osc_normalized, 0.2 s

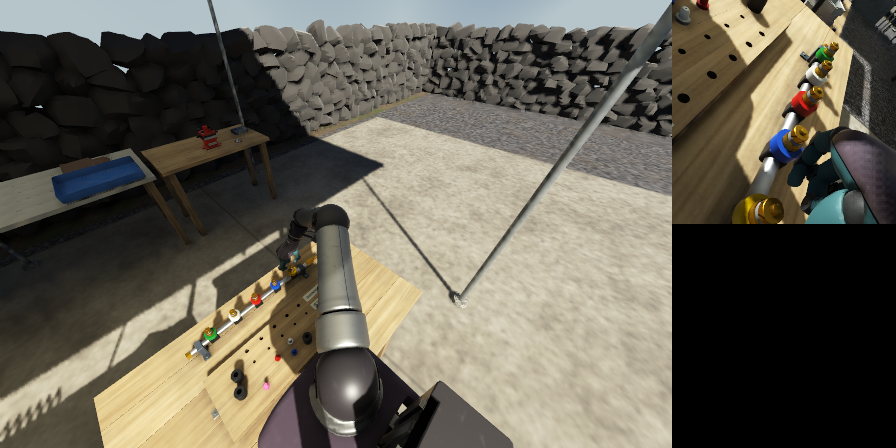R 571 -211 68, 0 0 -100, -4 100 0, 21, tips 17 22 106, 17 72 107, 6 43 71, -10 40 62, -22 40 56. Base. Camera 1 91 887, 51 -53 -68, -72 -69 0

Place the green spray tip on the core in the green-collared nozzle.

[-0.002, 0.000, 0.141, 0.000, 0.000, 0.000, 0.58, 0.000, 0.000, 0.000, 0.001, -0.007, 0.005, 0.000, -0.001, 0.006, 0.000, -0.001, 0.009, 0.003, -0.001, 0.015, 0.000, 0.000, 0.000]
